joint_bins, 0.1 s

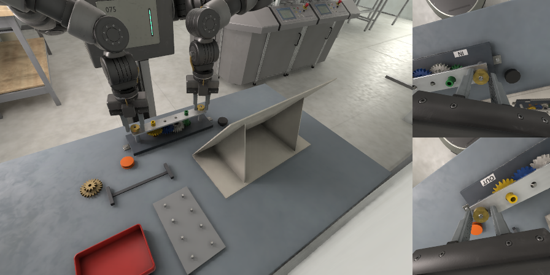R joints 121 13 -128 113 -52 17 -157, 479 -134 932, 0 0 -100, 30 95 0, 37. L joints 110 17 -109 110 -71 13 156, 481 119 932, 0 0 -100, 44 90 0, 31. Torso joints 681. Base. Camera 1010 -214 1401, -57 40 -71, 52 85 6

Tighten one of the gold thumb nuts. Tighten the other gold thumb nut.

126 129 131 128 124 127 161 46 129 128 126 128 130 128 96 46 128 128 128 128
